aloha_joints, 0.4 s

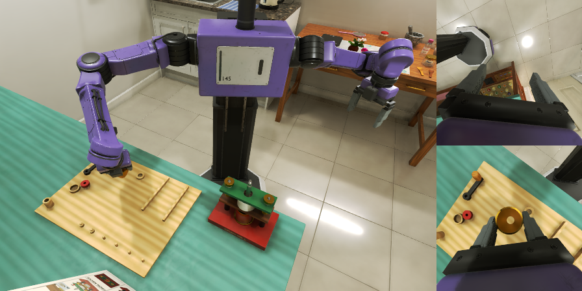R joints 85 68 81 93 -39 -135 56, 414 -427 897, -47 -17 -87, -35 94 0, 55. L joints 133 113 72 137 -15 -158 37, 290 409 1051, 0 0 -100, 87 50 0, 94. Torso joints 757. Base. Camera 978 -98 1553, -72 1 -69, 0 100 2
[2.330, 1.968, 1.249, 2.389, -0.262, -2.766, 0.653, 1.00, 1.480, 1.186, 1.422, 1.621, -0.689, -2.362, 0.975, 0.59, 0.757, 0.000, 0.000, 0.000]

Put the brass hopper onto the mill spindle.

[2.336, 1.975, 1.239, 2.391, -0.271, -2.764, 0.648, 1.00, 1.691, 0.943, 1.336, 1.728, -0.497, -2.547, 1.019, 0.48, 0.759, 0.000, 0.000, 0.000]
